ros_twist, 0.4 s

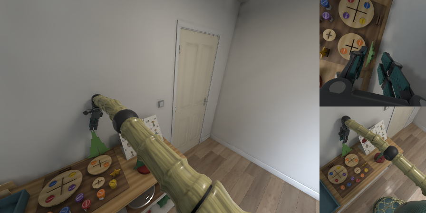R 1028 89 329, -5 34 -94, 99 13 0, 36. Camera 132 -44 828, 81 -43 -40, -47 -88 0

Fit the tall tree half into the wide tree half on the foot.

twist: {linear: {x: -0.002, y: 0.018, z: -0.088}, angular: {x: 0.00, y: 0.00, z: 0.00}}
gripper: {position: 0.036}
